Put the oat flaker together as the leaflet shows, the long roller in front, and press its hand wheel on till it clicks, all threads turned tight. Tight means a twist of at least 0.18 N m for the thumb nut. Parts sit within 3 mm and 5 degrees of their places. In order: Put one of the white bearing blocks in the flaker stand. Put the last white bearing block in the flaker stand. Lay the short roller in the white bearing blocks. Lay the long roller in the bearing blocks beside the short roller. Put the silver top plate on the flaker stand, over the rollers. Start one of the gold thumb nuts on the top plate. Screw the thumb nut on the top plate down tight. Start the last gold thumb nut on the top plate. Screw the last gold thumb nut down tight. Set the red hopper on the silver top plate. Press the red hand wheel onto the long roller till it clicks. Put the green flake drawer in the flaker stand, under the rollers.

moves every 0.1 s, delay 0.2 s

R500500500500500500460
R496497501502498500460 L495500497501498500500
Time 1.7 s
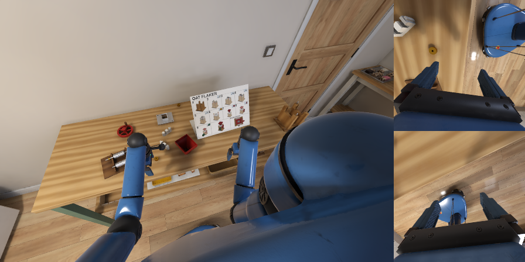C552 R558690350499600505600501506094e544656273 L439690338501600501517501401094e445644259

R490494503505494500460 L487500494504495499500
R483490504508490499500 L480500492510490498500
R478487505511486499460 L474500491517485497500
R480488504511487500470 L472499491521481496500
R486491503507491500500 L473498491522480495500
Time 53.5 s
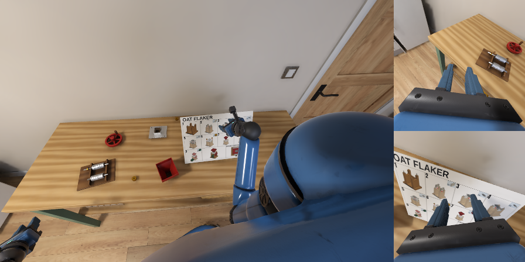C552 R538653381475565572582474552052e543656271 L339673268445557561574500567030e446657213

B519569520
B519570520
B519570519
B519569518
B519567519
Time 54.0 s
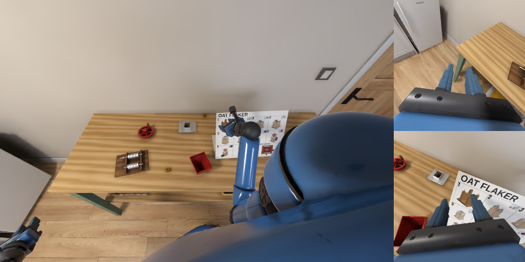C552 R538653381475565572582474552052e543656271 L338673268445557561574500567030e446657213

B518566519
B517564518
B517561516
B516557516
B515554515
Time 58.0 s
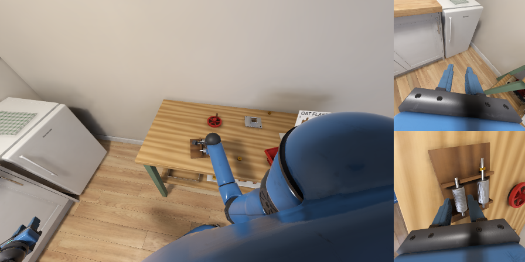C552 R518708374497594534493465594039e540656276 L338673268445557561574500567030e446657213

R500507502
hold
hold
R500499500500500500482
hold
hold
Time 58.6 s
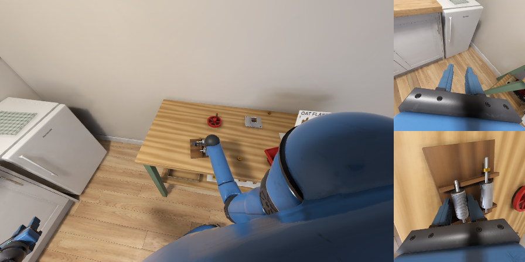C552 R518713376497594535493465593039e539656278 L338673268445557561574500567030e446657213

R500500500
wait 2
R500499499
R500491499
R501481500
R504470501500501500500
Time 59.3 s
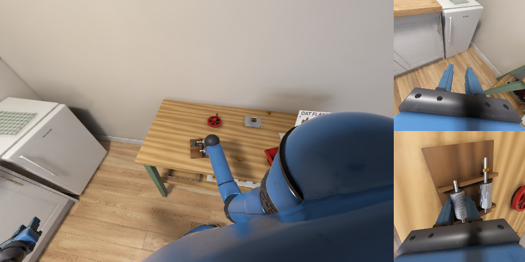C552 R518712376497594535493465593029e539656278 L338673268445557561574500567030e446657213

R510464502502501501500
R522461506508499504500
R533462510514497506500
R539462512518496506500
R540461513519496505500
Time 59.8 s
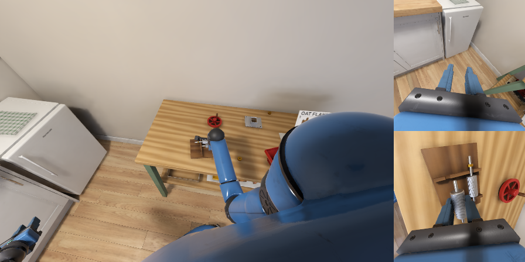C552 R523697377494592539494461592029e541656277 L339673268445557561574500567030e446657213

R541461512517495503500
R540462511515495501500
R540463511513494499500
R540463511511493497500
R537466509509494496500
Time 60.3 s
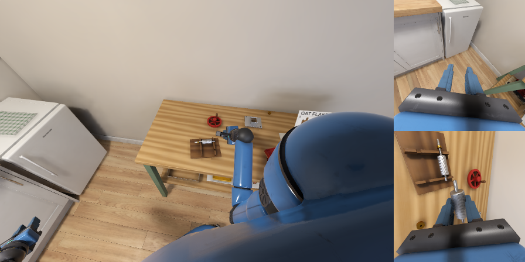C552 R545677384482574565491433574029e543656271 L338672268445557561574500567030e446657213

R532471507507495496500
R523480505504497497500
R514488502502499498500
R505493501
R501496500
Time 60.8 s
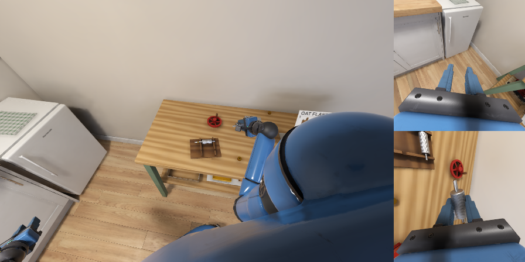C552 R563661389479565573479424562029e548655279 L338672268445557561574500567030e446657213

hold
hold
hold
hold
B500499499
B500495496
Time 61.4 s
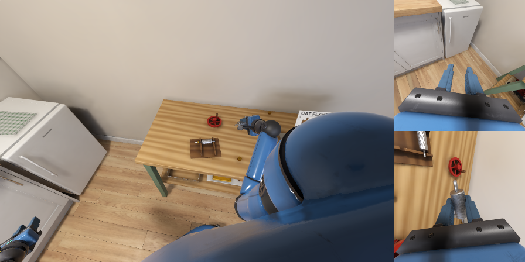C552 R565659389480565573479424561029e549655280 L338673268445557561574500567030e446657213

B499490492
R501500500 B498484488
B498478484
B498473481
B497468477
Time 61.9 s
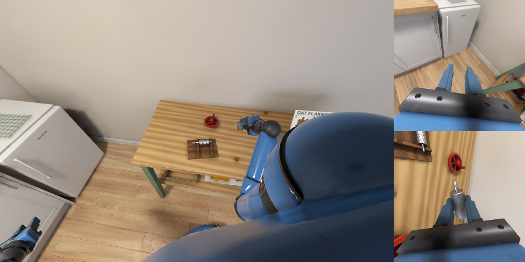C552 R565659389480565573478424561029e550655280 L339673268445558561574499567030e447657213

B496464473
B495460470
B495457468
B494453465
B494450463
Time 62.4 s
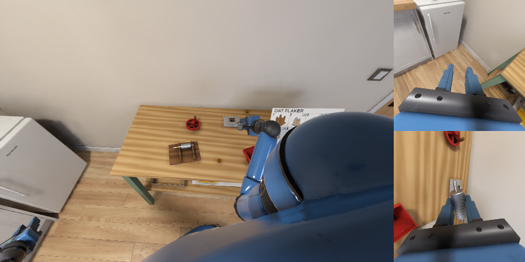C552 R565659389480565573479424561029e549655279 L339673268445558561574500567030e447657213

B494448461
B494446460
B493445458
B493444458
B493444458
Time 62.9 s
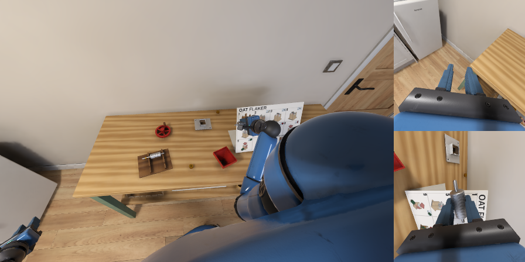C552 R565659389480565573479424561029e549655279 L338673268445557561574500567030e446657212

B493444459
B493445459
B493447460
B494449462
B494451464
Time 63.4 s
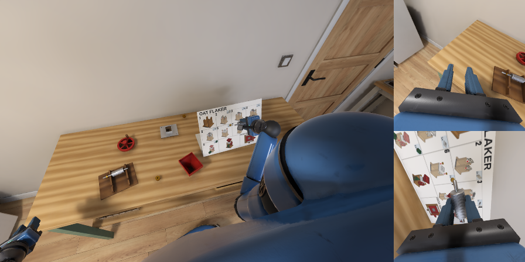C552 R565659389479565573479424561029e552655280 L338672268445557561574500567030e448657214

B495454466
B495458468
B496462471
B496466474
B497470478
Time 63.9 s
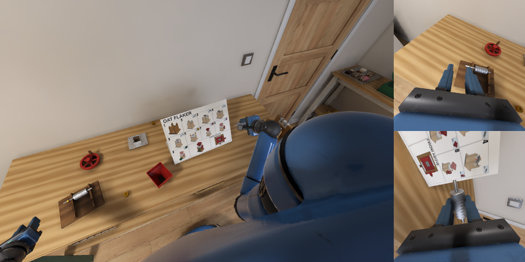C552 R565660389479565573479424562029e548655279 L338672268445557561574500567030e445657212

B498475482
B498481485
B499486489
B499491493
hold
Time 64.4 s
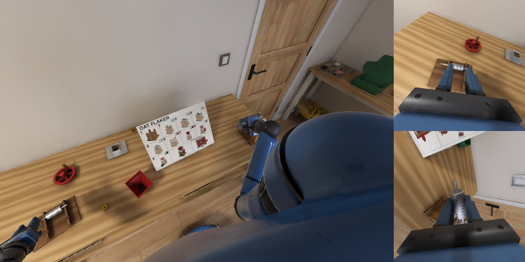C552 R564660389479565573479424562029e548655279 L338672268445557561574500567030e445657212

hold
hold
hold
hold
hold
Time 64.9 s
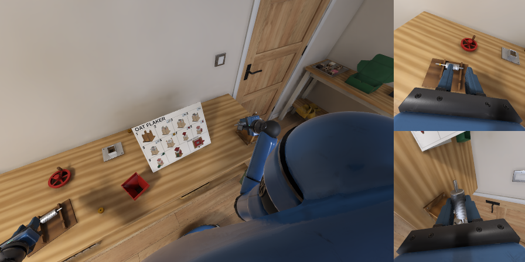C552 R565659389480565573479424561029e549655280 L338673268445557561574500567030e446657213

R509499507501500500500
R518499516502499499500
R528499526503495499500
R536501534503492498500
R539507538502491499500
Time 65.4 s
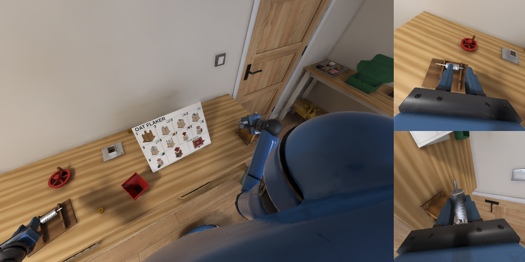C552 R568659393479564574478423560029e550655283 L338672268445557561574500567030e446657213

R538514537501491500500
R536519532499492502500
R531521527498493503500
R522521519498497503500
R513521511499500502500
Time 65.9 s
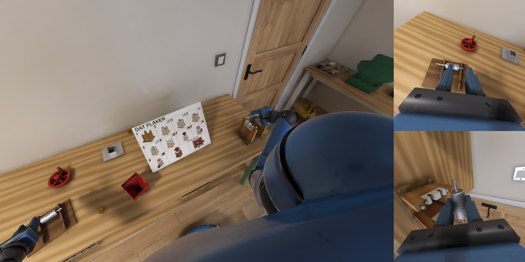C552 R588666412467563571469422554029e566644303 L338672268445557561574500567030e446657212

R506518504
R501514500
R500507499
hold
R500499499
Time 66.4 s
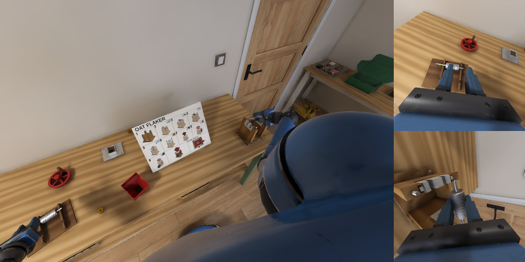C552 R595677419463563569470422555029e573638311 L338673268445557561574500567030e446657213

hold
hold
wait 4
R499498499
hold
hold
